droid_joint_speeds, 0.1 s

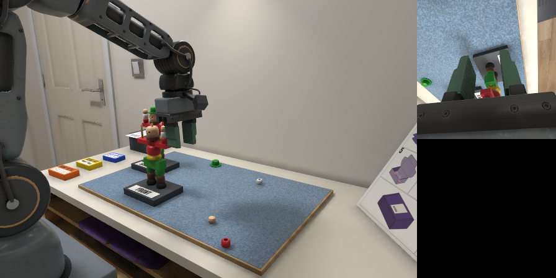R joints 5 2 115 -5 64 -85, 419 -45 195, -1 -7 -100, -99 13 0, 35. Torso joints 424. Base. Camera -64 -521 382, 75 61 -26, 63 -78 -2

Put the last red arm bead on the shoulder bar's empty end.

[0.55, 0.10, 0.29, 0.09, -0.42, -0.56, 0.62, 0.000, 0.000, 0.000, 0.00]
